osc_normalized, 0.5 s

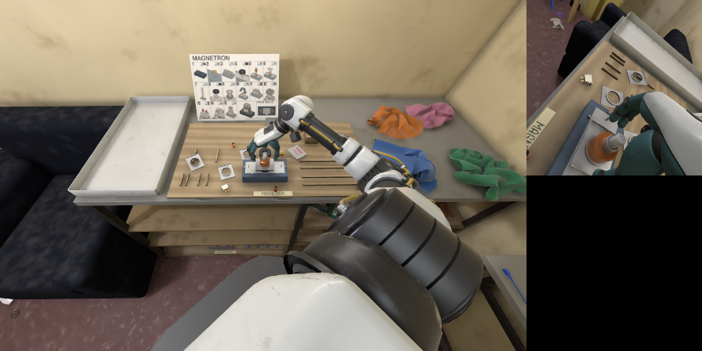R 428 -387 114, -3 3 -100, 65 76 0, 65, tips 15 7 125, 23 86 126, 6 86 125, -10 40 66, -21 39 60. Base. Head -41 53. Camera 47 -54 677, 45 -39 -80, -65 -76 0

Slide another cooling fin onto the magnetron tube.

[0.099, 0.104, 0.418, -0.012, -0.014, -0.291, -0.36, 0.000, 0.000, 0.000, 0.000, 0.000, 0.000, 0.000, 0.000, 0.000, 0.000, 0.000, 0.000, 0.000, 0.000, 0.000, 0.000, 0.000, 0.000, 0.000, 0.000]
